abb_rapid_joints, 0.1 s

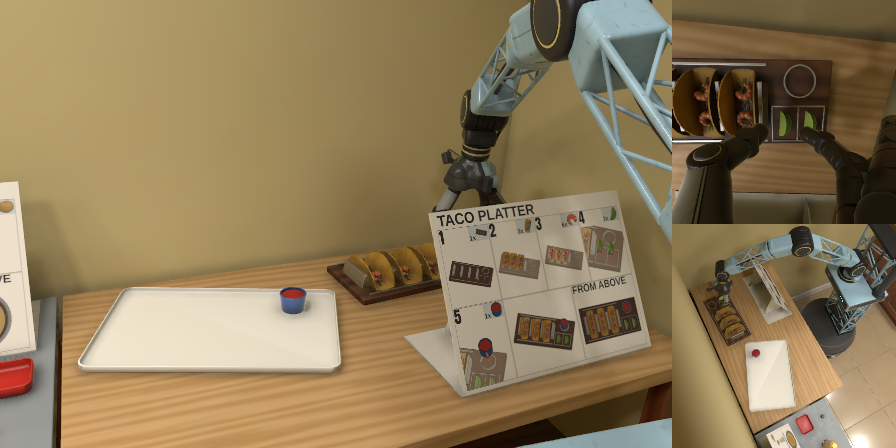R joints 1 51 -13 72 14 51 64, 913 -119 970, 13 -1 -99, 15 -99 3, 41, tips 0 -33 176, 30 123 158, 0 31 178, -30 123 158. Torso joints 528. Camera -207 509 1461, 89 -26 -37, -27 -96 4
MoveAbsJ [0.6,50.9,-13.4,72.1,14.3,50.8,64.4], vmax, fine, tool0;
g_MoveTo 41.3;
Set_thumb [0.0,-33.3,176.2];
Set_index [30.3,123.1,158.4];
Set_middle [0.0,31.3,178.1];
Set_ring [-30.3,123.3,158.3];
Set_torso [528.3];

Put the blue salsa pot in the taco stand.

MoveAbsJ [-3.9,46.0,-12.4,82.6,16.5,35.2,66.3], vmax, fine, tool0;
g_MoveTo 62.1;
Set_thumb [0.0,-45.3,176.2];
Set_index [30.3,124.1,157.6];
Set_middle [0.0,42.8,178.1];
Set_ring [-30.3,123.6,158.1];
